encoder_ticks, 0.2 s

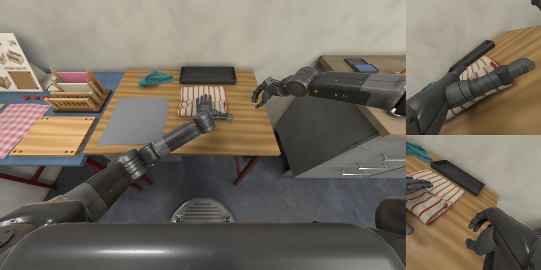R joints 106 53 -123 93 -103 31 -131, 569 -259 893, -2 20 -98, 100 9 0, 22, tips 15 28 124, 24 65 125, 7 65 126, -10 40 66, -21 39 59. L joints 43 7 -61 84 -11 -69 66, 576 -30 804, 35 -4 -94, -94 0 -35, 96, tips 123 -8 36, 26 -144 97, 5 -152 103, -17 -143 100, -40 -123 85. Torso joints 281. Base. Head 0 54. Camera 89 -2 1357, 54 0 -84, 0 -100 0
3253,2647,649,3110,880,2405,559,22,15,28,124,24,65,125,7,65,126,-10,40,66,-21,39,59,2542,2131,1357,3009,1923,1268,2797,96,123,-8,36,26,-144,97,5,-152,103,-17,-143,100,-40,-123,85,281,0,0,2048,2048,2666

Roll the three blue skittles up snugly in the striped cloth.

3253,2647,649,3109,881,2405,558,22,15,28,124,24,65,125,7,65,126,-10,40,65,-21,39,59,2525,2141,1351,3049,1914,1242,2800,96,123,-8,35,27,-144,97,4,-153,102,-17,-145,97,-40,-123,85,281,0,0,2048,2048,2666
